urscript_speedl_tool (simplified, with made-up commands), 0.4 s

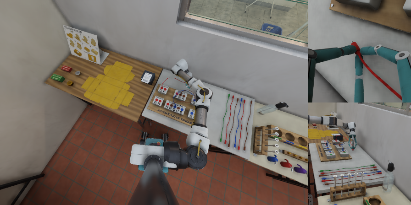R 399 960 526, 55 73 -40, -59 68 44, 7, tips 0 -14 200, 6 4 200, -8 3 200. Base. Camera 1006, 0 93 36, 100 0 0

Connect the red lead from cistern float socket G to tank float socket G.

speedl(in_tool([0.002, -0.023, -0.024, 0.00, 0.00, 0.00]), a=5)
rq_move(255)
set_thumb([0.000, 0.000, 0.000])
set_index([0.000, 0.000, 0.000])
set_middle([0.000, 0.000, 0.000])
set_base([0.000, 0.000, 0.000])
